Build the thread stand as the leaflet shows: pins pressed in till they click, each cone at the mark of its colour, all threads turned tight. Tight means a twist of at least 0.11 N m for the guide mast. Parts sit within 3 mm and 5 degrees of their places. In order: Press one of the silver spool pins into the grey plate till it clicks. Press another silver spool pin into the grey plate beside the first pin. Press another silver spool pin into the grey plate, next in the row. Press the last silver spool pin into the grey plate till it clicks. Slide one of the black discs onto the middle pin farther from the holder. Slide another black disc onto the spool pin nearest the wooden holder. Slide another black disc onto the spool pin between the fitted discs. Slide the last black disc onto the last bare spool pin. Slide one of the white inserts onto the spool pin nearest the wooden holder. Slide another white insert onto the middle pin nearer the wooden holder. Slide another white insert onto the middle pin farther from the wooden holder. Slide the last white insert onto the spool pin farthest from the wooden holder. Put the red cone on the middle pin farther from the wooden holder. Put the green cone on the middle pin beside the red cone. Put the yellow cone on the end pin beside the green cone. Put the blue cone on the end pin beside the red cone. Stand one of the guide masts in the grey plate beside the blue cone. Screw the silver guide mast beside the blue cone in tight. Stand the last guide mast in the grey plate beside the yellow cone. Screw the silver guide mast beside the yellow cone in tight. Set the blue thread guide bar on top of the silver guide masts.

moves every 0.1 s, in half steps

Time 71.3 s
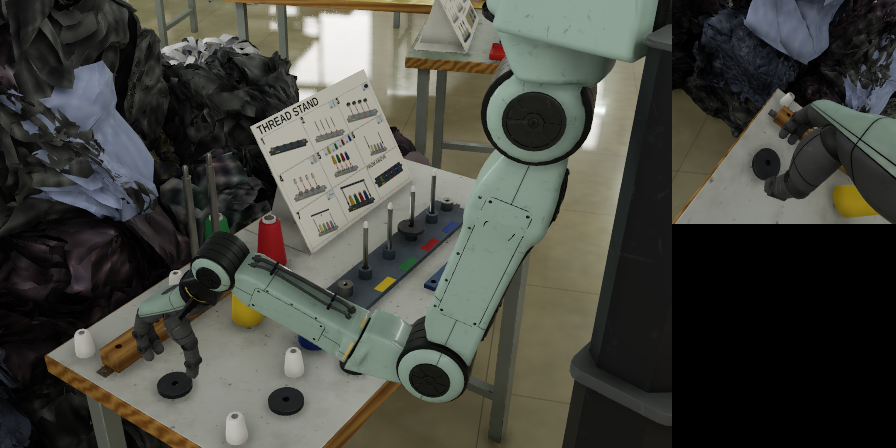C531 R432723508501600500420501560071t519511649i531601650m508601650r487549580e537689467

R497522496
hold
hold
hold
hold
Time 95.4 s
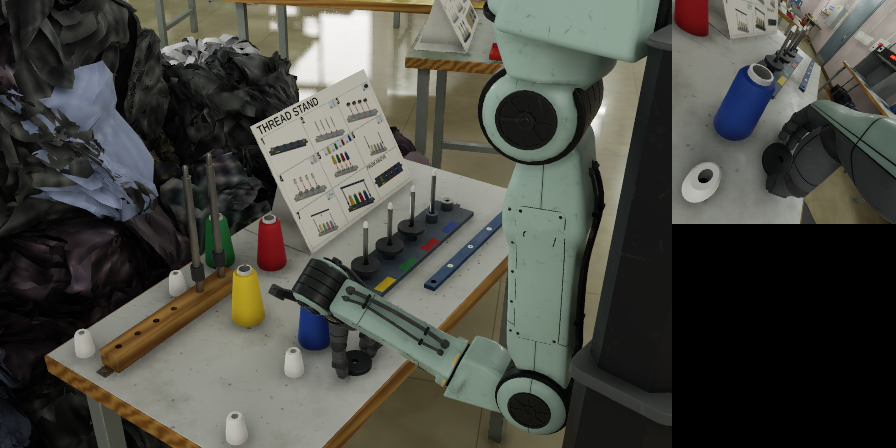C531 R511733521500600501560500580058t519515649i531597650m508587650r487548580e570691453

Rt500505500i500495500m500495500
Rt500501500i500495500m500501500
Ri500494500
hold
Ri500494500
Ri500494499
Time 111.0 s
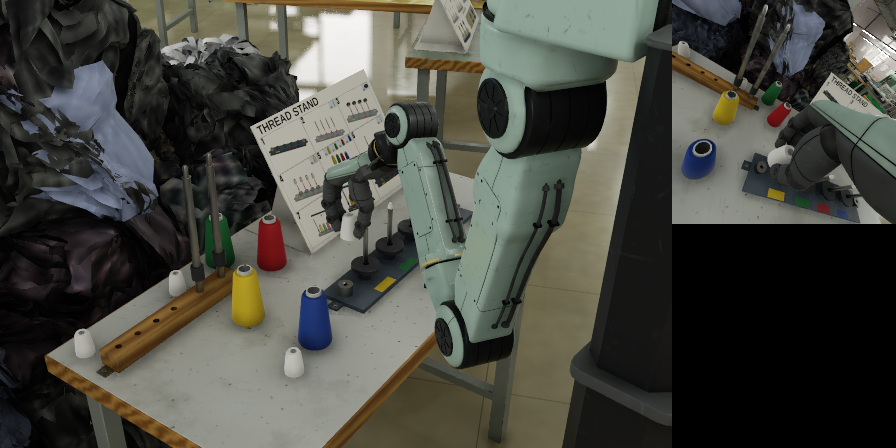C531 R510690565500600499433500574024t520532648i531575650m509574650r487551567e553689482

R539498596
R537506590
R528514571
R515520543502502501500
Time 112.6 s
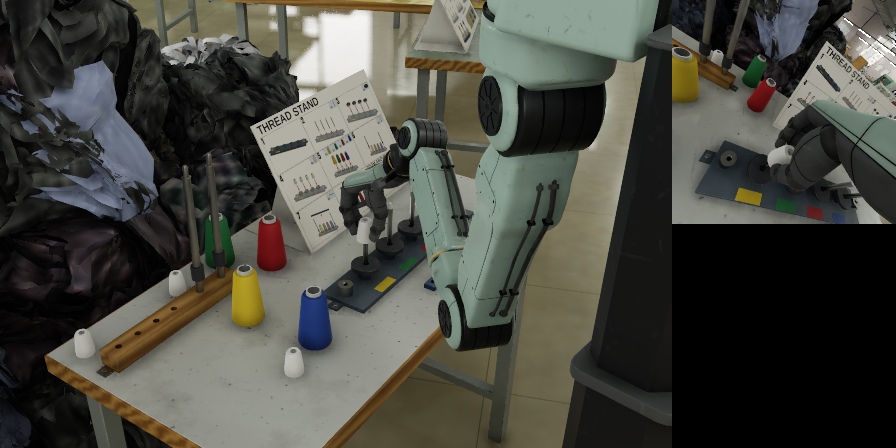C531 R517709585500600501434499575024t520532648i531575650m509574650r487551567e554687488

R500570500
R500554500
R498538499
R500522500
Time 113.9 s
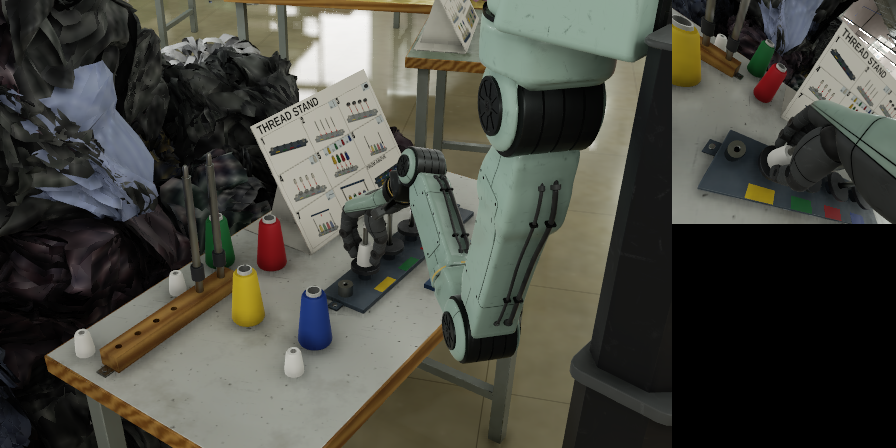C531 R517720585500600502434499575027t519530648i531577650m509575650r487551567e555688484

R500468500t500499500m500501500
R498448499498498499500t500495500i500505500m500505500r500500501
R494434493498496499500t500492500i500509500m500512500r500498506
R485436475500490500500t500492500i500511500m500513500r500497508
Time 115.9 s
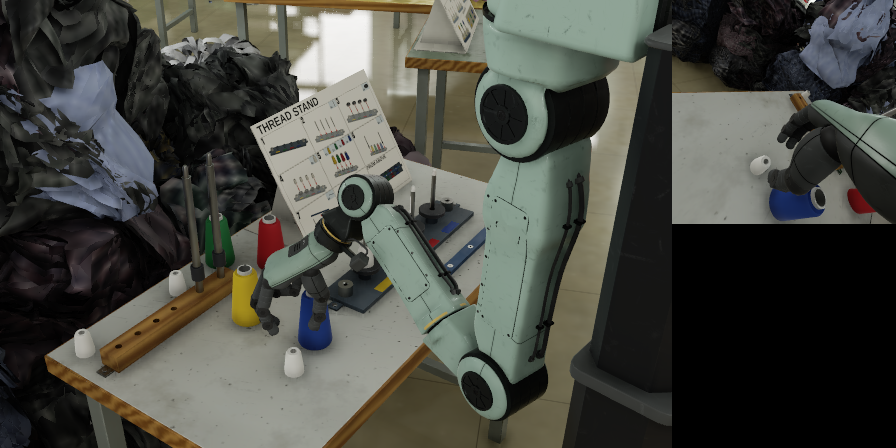C531 R484714518501600501400501502049t519522648i531590650m509590650r487548580e559692459

R498542495499492502500
R499522497
hold
R500500500
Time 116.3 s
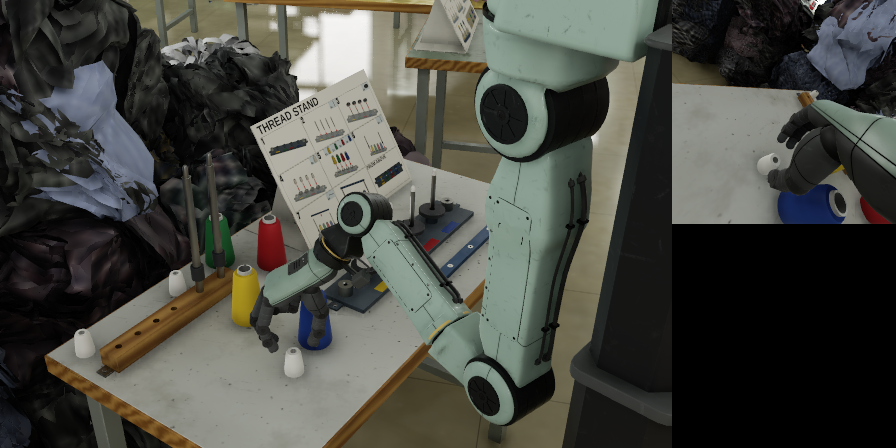C531 R483719517500600500400500498049t519522648i531590650m509590650r487548580e561692457

hold
R500502500
R500516500
R500534500
R500546500
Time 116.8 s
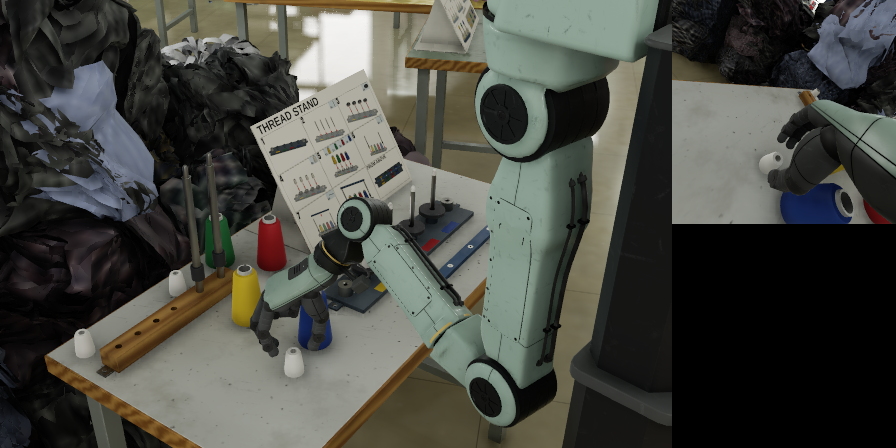C531 R483723517500600500400500498049t519522648i531590650m509590650r487548580e561692456

R503548499
R503538499
R500524500
hold
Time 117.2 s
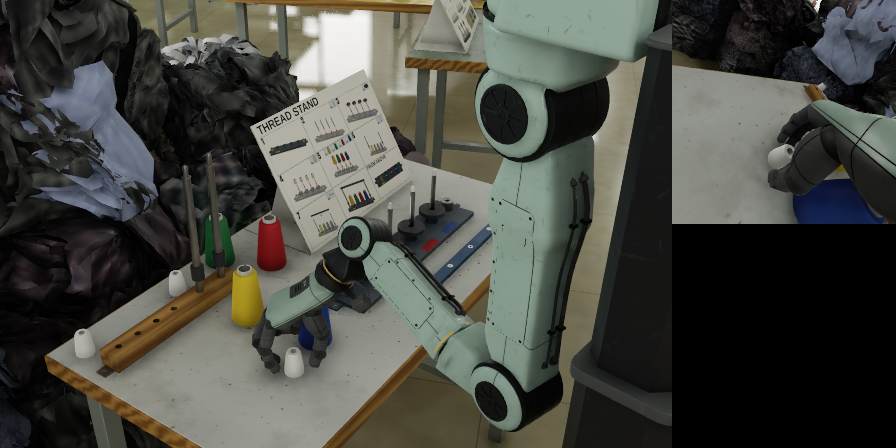C531 R483731517500600500400500498049t519522648i531590650m509590650r487548580e563691454

R500502500500500500500
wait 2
Rt500501500i500498500m500497499
Rt500505500i500495500m500494499
hold
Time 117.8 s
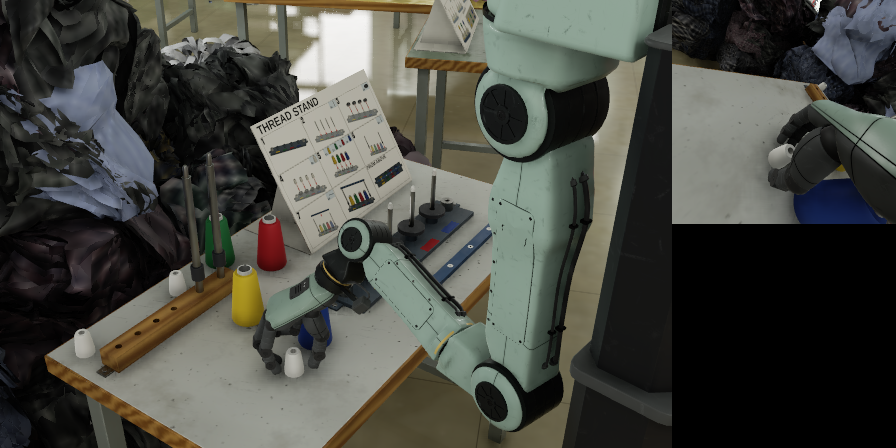C531 R483732517500600500400500498042t520525648i531586650m509586649r487548580e563691454

Rt500504500i500495500m500495500
Rt500503500i500495500m500496500
Rt500503500i500495500m500496500
Rt500504500i500495500m500496500
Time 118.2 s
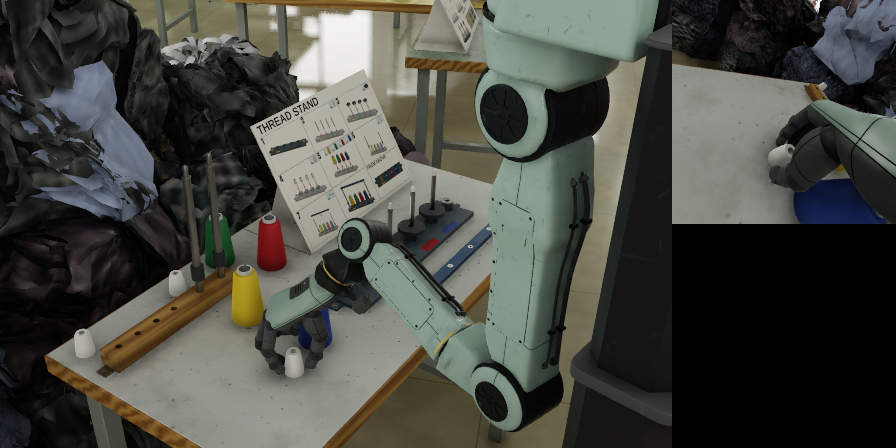C531 R483732517500600500400500498032t520529649i531580650m509581649r487548580e563691454

Rt500504500i500495500m500496500
Rt500504500i500495500m500496500
Rt500504500i500495500m500496500
Rt499500500i500499500m499500500
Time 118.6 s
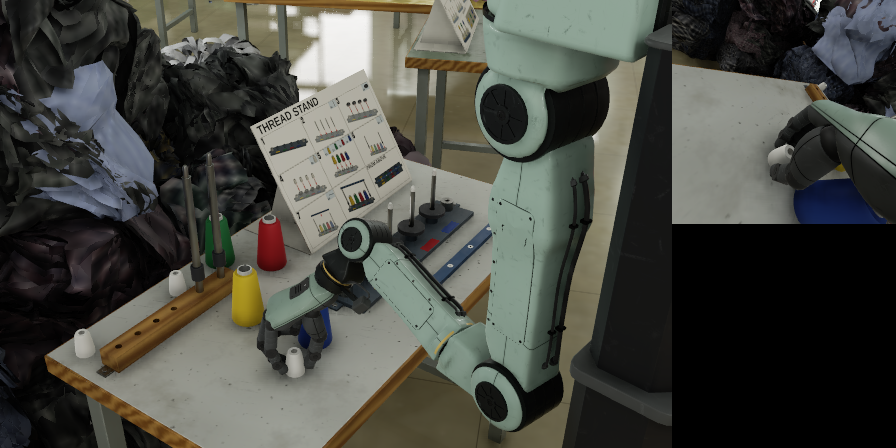C531 R483732517500600500400500498026t520532649i531575650m509577650r487548580e563691454

Rt500504499i499499499m499499499r500500499
Rt501508498i499497499m500498499r500500497
Rt501511498i499496499m500496499r500500496
R500498500t501509498r500500496
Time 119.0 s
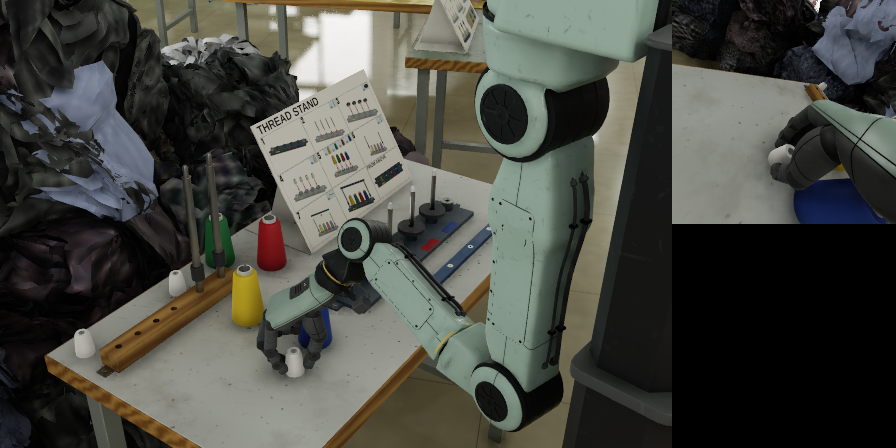C531 R483732517500600500400500498024t520534648i531576650m508577650r487548576e563691454

R500484500t501509498i499494498m500495498r500500496
R500468500m500494498r500500497
R500446500r500500497
R500426500t501510498r500501497
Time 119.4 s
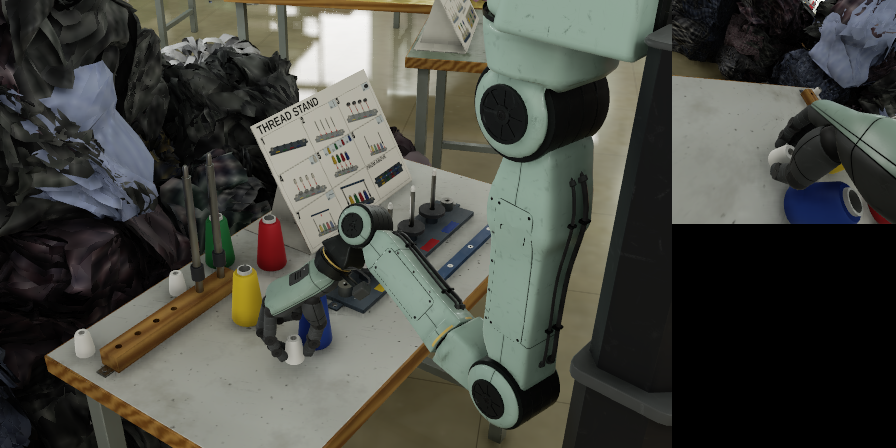C531 R483722517500600500400500498024t520533648i530575650m508577649r487548572e562692455

R500416500
R501416503i500495499r500501497
R507422514498506499500
R515430529498512499500
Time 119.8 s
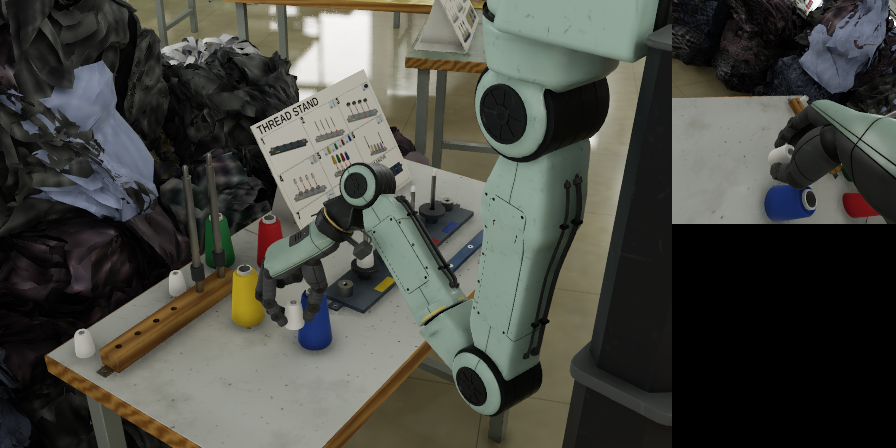C531 R485705519500600500400500502024t520533649i531575650m508577649r487549569e557691462

R530442554498516499500t500510498r500502499
R542454575500520500500
R548466587500526500500
R549474592501528498500
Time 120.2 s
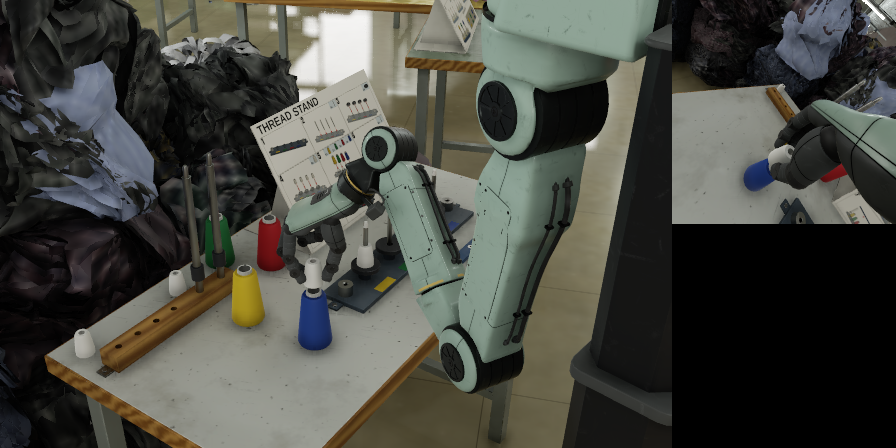C531 R494695536499600500402499518023t519533649i531575650m508577649r487551568e553691471

R551482593499530497500
R551486593499532497500
R551488593501534498500
R551490593503534499500
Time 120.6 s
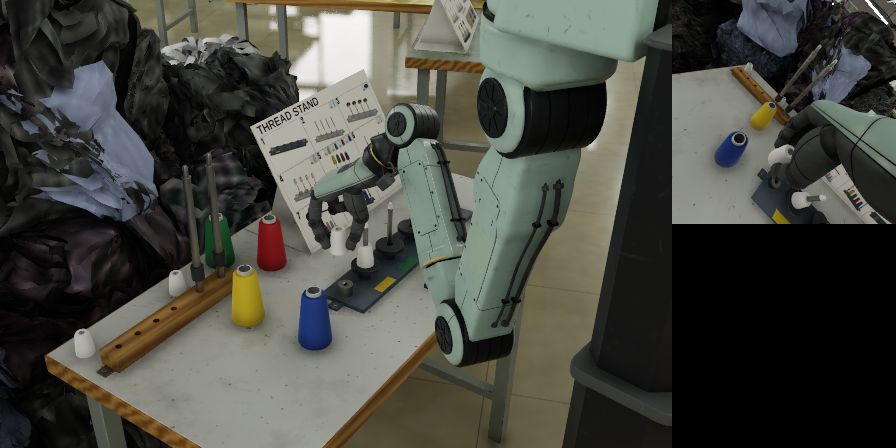C531 R505692556500600499409500542023t519533649i531575650m508577649r487551568e553688482

R551494593503534499500
R551496593503534499500
R551496593501534498500
R552498595501532498500
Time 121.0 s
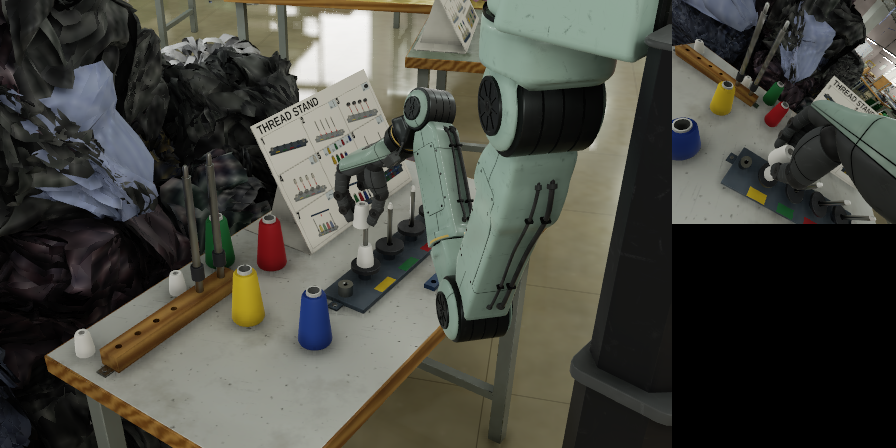C531 R516691576500600499422500563023t519533649i531575650m508577649r487551568e554686492

R552500595503528499500
R551502593503526499500
R548504587503524499500
R545508579503520499500
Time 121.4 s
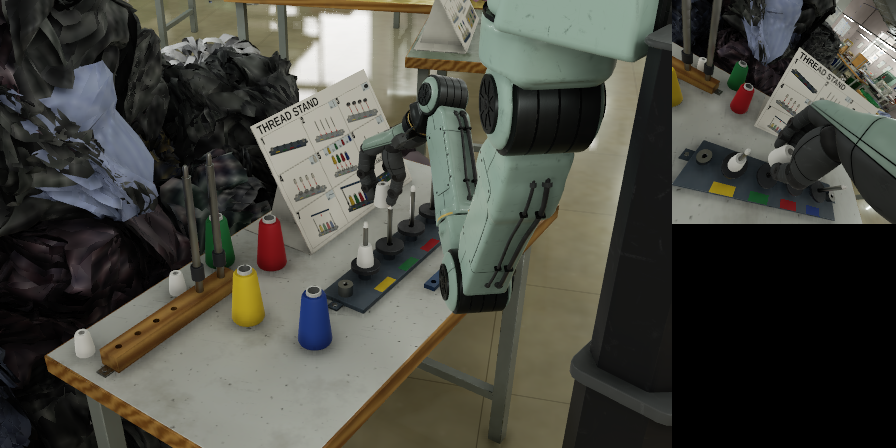C531 R527692596500600499435501576023t519533649i531575650m508577649r487551568e556681503

R531512557503512499500
R519514535503508499500
R508510517t502510498i499496499r500500499
hold
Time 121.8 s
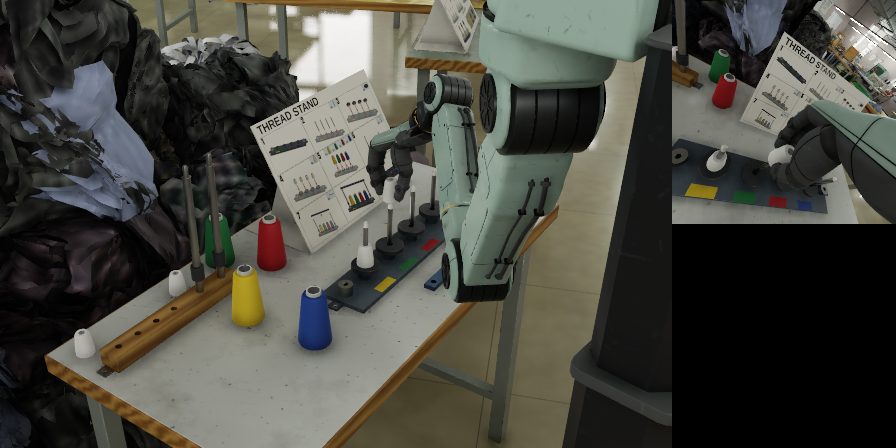C531 R531694602500600500439500579024t520533649i531575650m508577649r487551568e557679507

hold
R500510500
R499520502503500499500
R497526501
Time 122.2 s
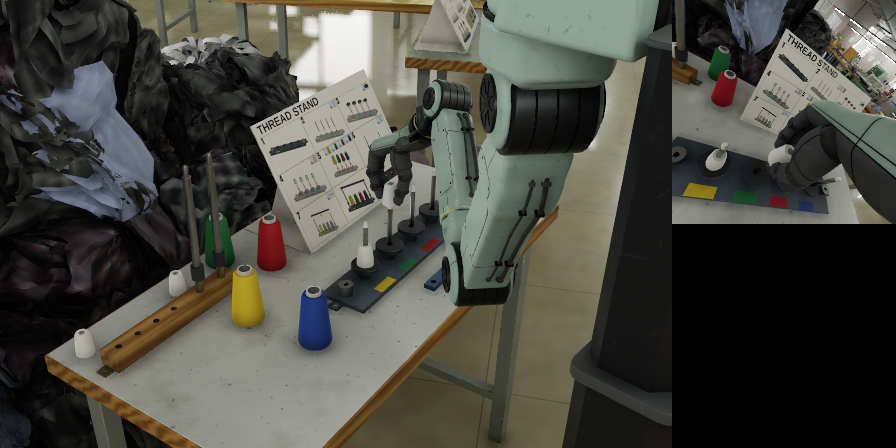C531 R531697603500600501439500579024t520533649i531575650m508577649r487551567e557680506

R498532499
R500548500
R501566498
R500572500
